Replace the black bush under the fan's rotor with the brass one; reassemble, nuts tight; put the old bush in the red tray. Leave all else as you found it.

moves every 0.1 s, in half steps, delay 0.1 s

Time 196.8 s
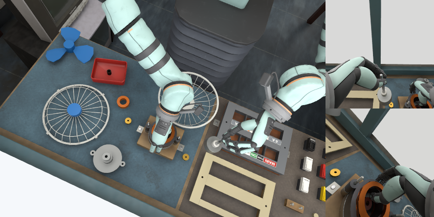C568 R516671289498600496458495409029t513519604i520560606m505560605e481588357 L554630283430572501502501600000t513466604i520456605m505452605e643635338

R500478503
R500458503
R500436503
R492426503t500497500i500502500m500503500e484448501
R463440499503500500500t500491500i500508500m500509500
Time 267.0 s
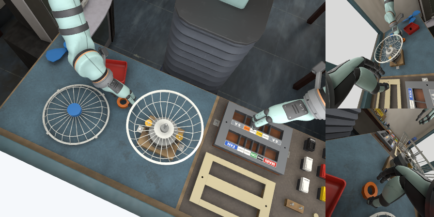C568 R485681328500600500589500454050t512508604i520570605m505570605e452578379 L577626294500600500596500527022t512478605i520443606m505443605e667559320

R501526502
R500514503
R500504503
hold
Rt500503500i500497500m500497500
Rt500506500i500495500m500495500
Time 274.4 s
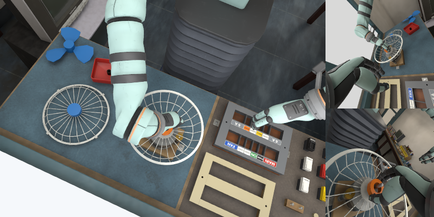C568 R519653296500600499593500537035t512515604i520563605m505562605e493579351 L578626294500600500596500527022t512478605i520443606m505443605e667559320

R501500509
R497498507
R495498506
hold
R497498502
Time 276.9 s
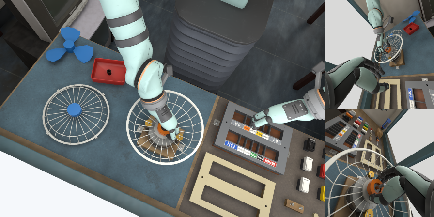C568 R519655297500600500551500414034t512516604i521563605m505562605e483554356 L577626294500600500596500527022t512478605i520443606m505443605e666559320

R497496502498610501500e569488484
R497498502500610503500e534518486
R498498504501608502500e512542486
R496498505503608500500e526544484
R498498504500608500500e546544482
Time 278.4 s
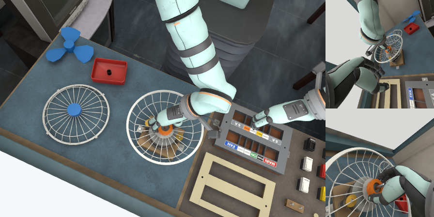C568 R519655297500600500401500489036t514514605i521563605m505562605e508566348 L578626294500600500596500527022t512478605i520443606m505443605e666559320

Rt500499500i500502500m500502500
Rt500499500i500502500m500502500
R500496503t500495499i500506500m500506500
Rt499494499i499507500
Rt499496500i499504500
Rt499500500i499501500m500502500
Ri500499500
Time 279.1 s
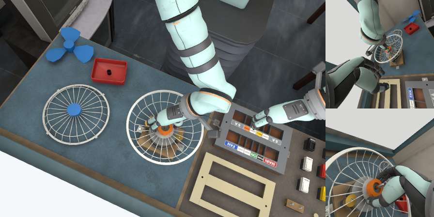C568 R519655297500600500401500488050t513507604i520570605m505569605e508566348 L578626294500600500596500527022t512478605i520443606m505443605e666559320

hold
R501496502500494500500
R501496502500470500500
R500496503500442500500
R498498504500416500500
R498498504499400498500
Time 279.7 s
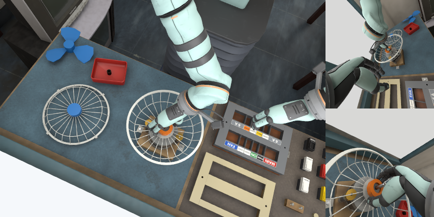C568 R519655297500600500409500458049t513508604i520570605m505569605e504564349 L578626294500600500596500527022t512478605i520443606m505443605e666559320

R500498503499394498500
R500498503500392500500
R500496503500392500500
R500498503500392497500e433500530
R497498502500394497500
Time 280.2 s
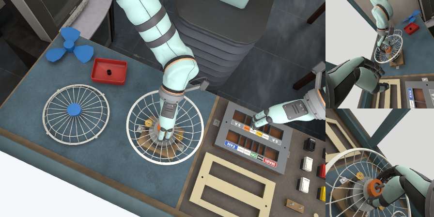C568 R519655297499600500477500403049t513508604i520570605m505569605e483561355 L578626294500600500596500527022t512478605i520443606m505443605e666559320

R497498502499392498500
R498496501499392498500
R499494498499392498500e565478474
R500494497499392498500e547516477
R501496502502392499500e517556483
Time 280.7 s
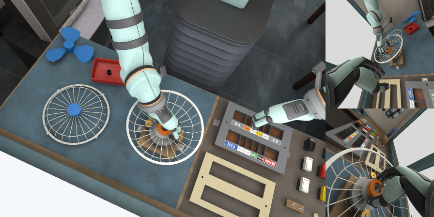C568 R519655296500600499578499437049t513508604i520570605m505569605e484555355 L578626294500600500596500527022t512478605i520443606m505443605e666559320

R499498506503394500500e508580487
R496498505501396502500i500497500m500497500e520596486
R493498505501410502500i500495500m500495500
R496498505501430502500i500495500e556582486
R502496506500458500500i500495500m500495500
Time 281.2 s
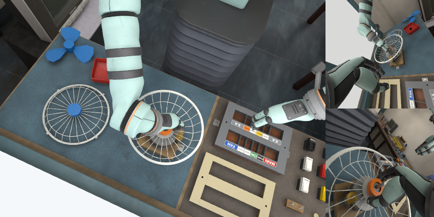C568 R519655296500600500597500525046t513508604i520567605m505566605e491574351 L577626294500600500596500527022t512478605i520443606m505443605e666559320

Ri499500500m500495500
Ri500501500
R496498505500506500500t500506500i500498500m500499500e494508502
R498498504500530500500t501516499i499492499m500495498e458490510
R498498504500558500500t502527495i499486498m500489496
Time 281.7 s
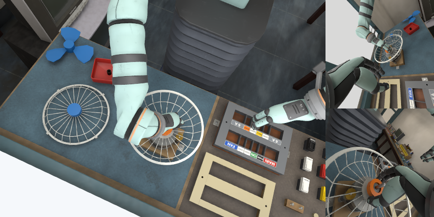C568 R519655296500600500595500532040t513511604i520564605m505563605e494580351 L578626294500600500596500527022t512478605i520443606m505443605e666559320

R498496504500584500500t503532491i498484496m500485494
R501494504500602500500t503530491
R501494504499610498500t503532489i498481495m499482494
R502494506499610498500m499483495
R503494505500608497500
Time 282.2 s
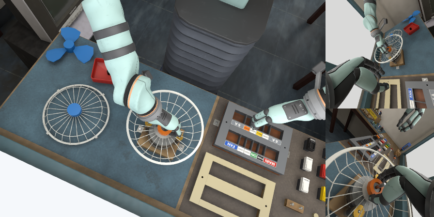C568 R519655296499600500586501450035t512515604i521562605m505562604e476567358 L577626294500600500596500527022t512478605i520443606m505443605e667559320

R505494504500610497500t505532489
R502494503500610500500e601434473 Le499502498
R500494503498610501500e603458477
R500494503498610501500e588480483
R500494503500610503500e554506487
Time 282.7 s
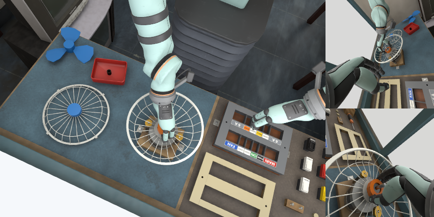C568 R519655296501600500502500400034t511514604i521561605m505561605e494550353 L577626294500600500596500527022t512478605i520443606m505443605e667559320

R500494503501610502500t507534489i497484496e525530487
R500496503501610502500e512550486
R501496504500608500500e511564485
R501496504500606500500e518566487
R501496504500594500500
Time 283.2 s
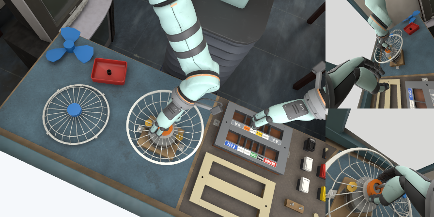C568 R519655297501600500416500446035t512514604i519561605m504560605e502558350 L578626294500600500596500527022t512478605i520443606m505443605e666559320

R502496503501576502500
R502496503500544500500
hold
hold
Rt504526493i499487497m500488496
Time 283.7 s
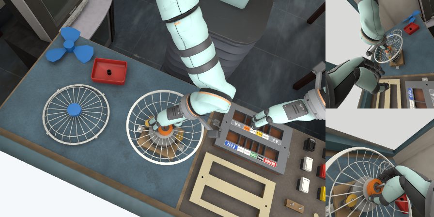C568 R519655297500600500401500488035t513514604i519562605m504561605e508566348 L578626294500600500596500527022t512478605i520443606m505443605e666559320

R501494502t501509499i500495499m500496499
Rt500499500i500501500m500501500
Rt500499500i500501500m500501500
Rt500498500i499501500m500501500
Rt500498500i500502500m500502500
Rt500495500i500505500m500505500
Ri500507500m501508500
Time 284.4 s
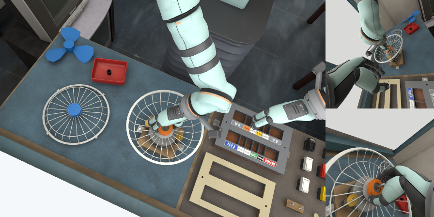C568 R519655297500600500401500488040t512512605i519565606m504564606e508566348 L578626294500600500596500527022t512478605i520443606m505443605e666559320

Rt500497500i500505500m501506500
Rt501500500i500501500m501502500
Rt500501500
hold
R498498504500496500500
R500498503500470500500
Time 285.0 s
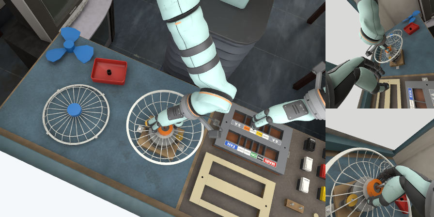C568 R519655297500600500401500488049t513509605i520570606m505570606e508566348 L578626294500600500596500527022t512478605i520443606m505443605e666559320

R500496503500442500500
R498496504500416500500
R498498504500400500500
R498498504500394500500
R500498503500392500500
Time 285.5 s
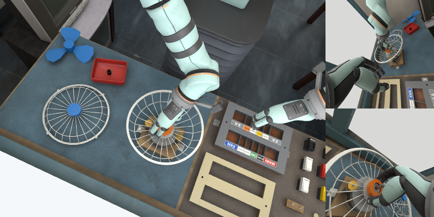C568 R519655297500600500432500427049t512509605i520570606m505570606e497561350 L578626294500600500596500527022t512478605i520443606m505443605e666559320

R500498503500392497500e425496528
R500498503500392497500
R498498504499392498500
R497498502499392498500
R496496501499394498500
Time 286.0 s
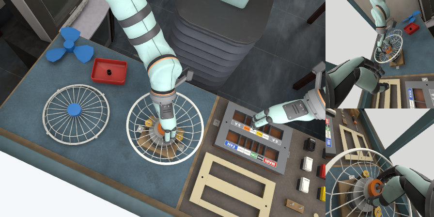C568 R519655297500600500527500404049t512509605i520570606m505570606e478559357 L578626294500600500596500527022t512478605i520443606m505443605e666559320

R499494498499394498500e551486479
R502494499500392500500e541518479
R501496502500392500500e516554484
R498498504502392499500e508584487
R493498505501396502500t500503500i500498500m500497500e525594483
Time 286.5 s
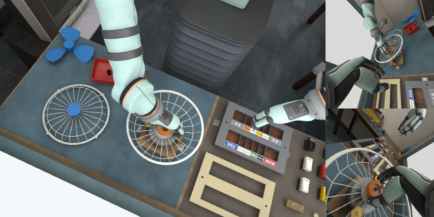C568 R520655296500600499597499474049t512509605i520570606m505570606e485561354 L578627294500600500596500527022t512478605i520443606m505443605e666559320

R493498505501410502500t500505500i500496500m500494500e547588484
R499498506501428502500e560580485
R503496505500458500500t500504500i500495500m500494500
R502496506t500504500i500495500m501499500
Rt500504500i500494500
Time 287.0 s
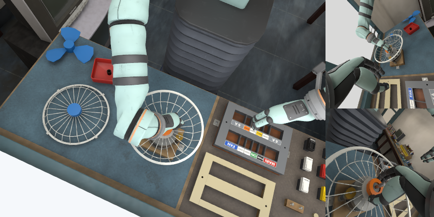C568 R519655296500600500593500537039t513513605i520565606m505564606e495580351 L578626293500600500596500527022t512478605i520443606m505443605e667559320

R497498507500506500500t500500499i500498499m500498499
R496498505501530502500t501512498i500493499m500491498
R498498504501560502500t503525493i499487497m499485495
R498496504500584500500t504533489i498483495m499481493
R498496504499600498500
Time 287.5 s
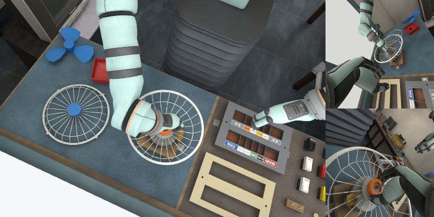C568 R519656296499600500599501515035t512515604i520563605m505563605e488575352 L578626294500600500596500527022t512478605i520443606m505443605e666559320

R501494504499608498500t505532489i498482495m500482494
R501494504499612498500
R502494503499610498500
R503494505499610498500
R503496505500610500500
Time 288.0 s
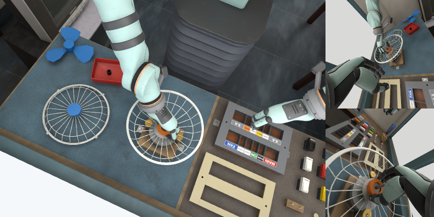C568 R519656296500600500560500420034t511515604i520562605m504561605e480558357 L577626294500600500596500527022t512478605i520443606m505443605e667559320

R500494503500610500500e587464478 Le499502498
R500494503500610500500t507533488e565490484
R500494503498610501500e539516485
R500496503498610501500e518536487
R501496504500610500500e519552485
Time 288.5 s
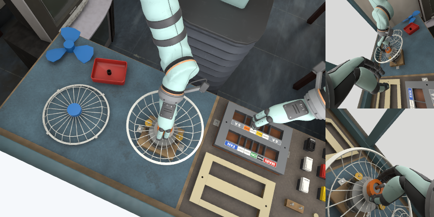C568 R519656296501600500472500404034t511515604i520561605m504561605e496552352 L578626294500600500596500527022t512478605i520443606m505443605e666559320

R501496504502610499500e531550485
R502496503501606502500e549548486
R502496503501592502500
R502494503500574500500t507534488i498484496m500484494
R502494503500544500500
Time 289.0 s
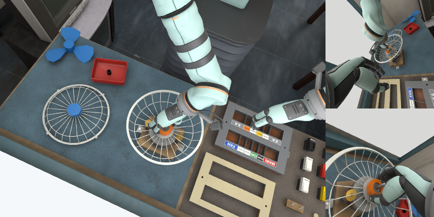C568 R519656297500600500403500475033t511515604i520561605m504561605e505564349 L578626294500600500596500527022t512478605i520443606m505443605e666559320

R501494502498516501500
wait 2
Rt505526493i498487497m501487496
Rt502509499i499495499m500496499
Rt500499500i500501500m500501500
Rt500499500i500501500
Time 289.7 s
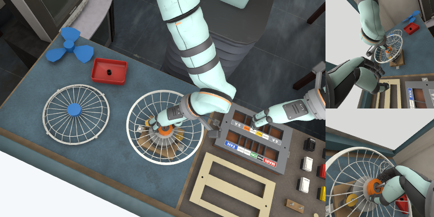C568 R519656297500600500401500488035t512515604i520563605m504562606e509566348 L578626294500600500596500527022t512478605i520443606m505443605e666559320

Rt500499500i500502500m500501500
Rt501498500i500502500m500501500
Rt501494500i500505500m500505500
Rt501494500i500507500m501507499
Rt501496500i500504500m502507499
Rt501499500m501502499
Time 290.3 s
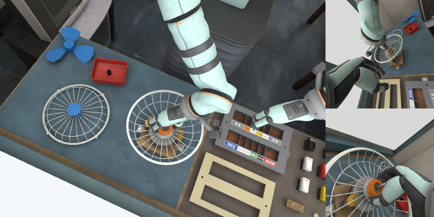C568 R519655296500600500401500488046t512509604i520569606m504568606e509566348 L578626294500600500596500527022t512478605i520443606m505443605e666559320

hold
Rt500501500
R498498504500496500500
R498498504500470500500
R498496504500442500500
R498496504500416500500e428490512
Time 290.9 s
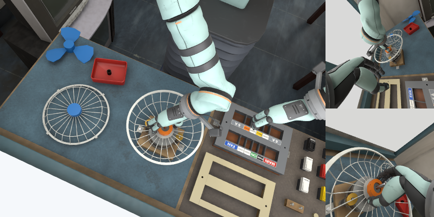C568 R519655297500600500402500479049t513509604i520570605m505570605e507565348 L578626294500600500596500527022t512478605i520443606m505443605e666559320

R500498503502400499500
R500498503500394497500
R500498503499392498500
R500496503499392498500e421500531
R500498503499392498500
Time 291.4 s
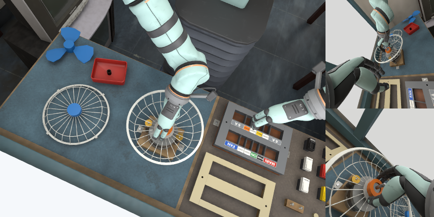C568 R519655297500600500457500410049t513509604i520570605m505570605e485562354 L577626294500600500596500527022t512478605i520443606m505443605e666559320

R500498503499392498500e463486521
R497496502502392499500
R498496501499392498500
R499494498499394498500e556482478
R499494498499394498500
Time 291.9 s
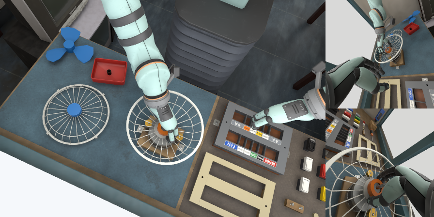C568 R519656297499600500546501411049t513509604i520570605m505570605e481557357 L577626294500600500596500527022t512478605i520443606m505443605e667559320

R500496503502392499500e520552483
R500496503502392499500e506580491
R495498506501396502500t500503500i500497500m500498500e520596486
R495500506501408502500t500501500i500495500m500495500e544594486
R498498504501428502500e559584486
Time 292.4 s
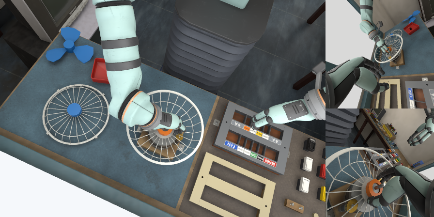C568 R519655296500600500600500503048t513509604i520570605m505570605e488570352 L577626294500600500596500527022t512478605i520443606m505443605e666559320

R502496503500460500500t500499500i500495500m501495500
R502496506500486500500i500499500m501495500
Rm500495500
R497498507500506500500t500501500i500499500m500501500
R496498505500530500500t501509499i499495499m500497499
